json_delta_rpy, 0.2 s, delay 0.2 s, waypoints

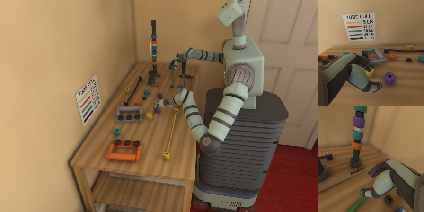R 460 -414 91, 43 25 -87, 48 -88 -2, 42, tips 12 12 104, 18 67 105, 3 67 105. L 457 106 83, 26 -61 -75, -93 -38 -1, 42, tips 12 -12 104, 18 -66 105, 4 -67 105. Base. Camera 285 1146 773, 15 -82 -55, -99 -17 -1

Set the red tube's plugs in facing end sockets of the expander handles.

{"right": {"position": {"x": -47.8, "y": -18.2, "z": -2.6}, "rotation": {"roll": 0.6, "pitch": -1.1, "yaw": 4.7}, "thumb": {"thumb_x": 0.1, "thumb_y": -0.3, "thumb_z": 0.0}, "index": {"index_x": 0.0, "index_y": 0.2, "index_z": 0.0}, "middle": {"middle_x": 0.9, "middle_y": -0.5, "middle_z": 0.2}}, "left": {"position": {"x": -19.1, "y": -23.2, "z": -5.8}, "rotation": {"roll": -4.2, "pitch": -5.7, "yaw": -1.8}, "grip": 0.51, "index": {"index_x": 0.0, "index_y": 0.1, "index_z": 0.7}, "middle": {"middle_x": 0.0, "middle_y": -0.2, "middle_z": 0.0}}, "base": {"forward": 0.0, "left": -0.5, "turn_left": 0.0}}
